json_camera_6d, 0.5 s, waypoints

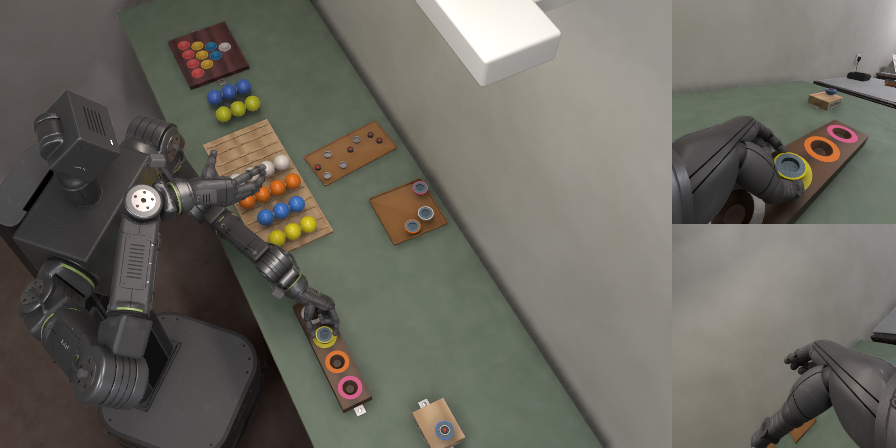R -183 -115 1422, 36 -62 70, 93 33 -19, 81, tips 13 -10 103, 18 89 104, 3 90 105, -11 90 102, -24 88 86. L -29 260 1829, 12 97 21, -99 11 3, 23, tips 13 -16 104, 12 -65 105, 5 -37 58, -8 -35 52, -18 -34 47. Base. Camera 1729, -3 -52 -85
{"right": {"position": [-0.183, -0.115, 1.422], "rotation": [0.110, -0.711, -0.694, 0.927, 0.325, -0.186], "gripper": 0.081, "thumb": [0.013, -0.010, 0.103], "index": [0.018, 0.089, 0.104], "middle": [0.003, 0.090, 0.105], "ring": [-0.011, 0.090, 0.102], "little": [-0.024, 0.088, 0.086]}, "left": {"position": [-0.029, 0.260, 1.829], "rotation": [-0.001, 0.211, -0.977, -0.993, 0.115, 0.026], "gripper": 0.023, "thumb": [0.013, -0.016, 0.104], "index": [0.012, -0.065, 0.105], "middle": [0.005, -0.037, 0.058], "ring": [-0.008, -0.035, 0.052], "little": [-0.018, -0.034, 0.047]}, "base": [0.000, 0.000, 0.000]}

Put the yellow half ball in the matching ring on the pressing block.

{"right": {"position": [-0.183, -0.115, 1.422], "rotation": [0.109, -0.712, -0.694, 0.927, 0.325, -0.187], "gripper": 0.081, "thumb": [0.013, -0.010, 0.103], "index": [0.018, 0.089, 0.104], "middle": [0.003, 0.090, 0.105], "ring": [-0.011, 0.090, 0.102], "little": [-0.024, 0.088, 0.086]}, "left": {"position": [-0.029, 0.260, 1.830], "rotation": [0.000, 0.212, -0.977, -0.993, 0.115, 0.025], "gripper": 0.027, "thumb": [0.013, -0.012, 0.104], "index": [0.012, -0.068, 0.105], "middle": [0.005, -0.037, 0.058], "ring": [-0.008, -0.035, 0.051], "little": [-0.018, -0.034, 0.046]}, "base": [0.000, 0.000, 0.000]}
